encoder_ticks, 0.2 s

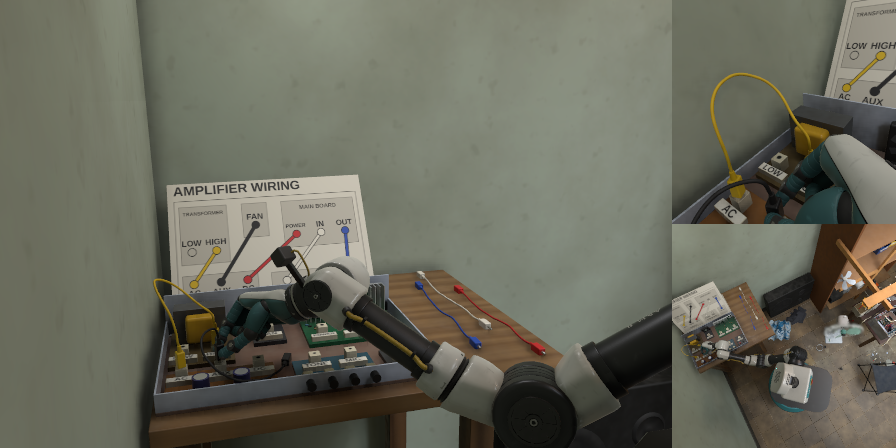R joints 56 -13 74 -3 -58 45, 773 -67 56, 42 57 -71, 87 -47 14, 0, tips 17 36 123, 16 57 126, 7 45 63, -10 43 56, -22 42 51. Torso joints 188. Base. Camera 212 558 440, 48 -85 -22, -87 -49 -2
2680,1895,2890,2012,1391,2556,0,17,36,123,16,57,126,7,45,63,-10,43,56,-22,42,51,188,0,0,2048

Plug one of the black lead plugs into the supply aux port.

2672,1894,2885,2010,1401,2555,0,19,67,109,22,24,108,7,45,63,-11,43,56,-21,41,52,188,0,0,2048
